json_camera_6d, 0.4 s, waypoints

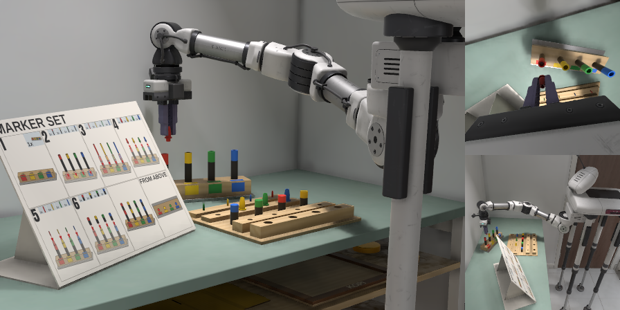R -155 -60 1844, 0 99 14, 76 -9 65, 12. Base. Camera 429, 1 -99 -17
{"arm": {"position": [-0.155, -0.060, 1.844], "rotation": [-0.651, -0.109, 0.751, 0.759, -0.091, 0.645], "gripper": 0.012}, "base": [0.000, 0.000, 0.000]}

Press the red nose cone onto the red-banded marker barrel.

{"arm": {"position": [-0.166, -0.040, 1.864], "rotation": [-0.650, -0.117, 0.751, 0.760, -0.098, 0.643], "gripper": 0.000}, "base": [0.000, 0.000, 0.000]}
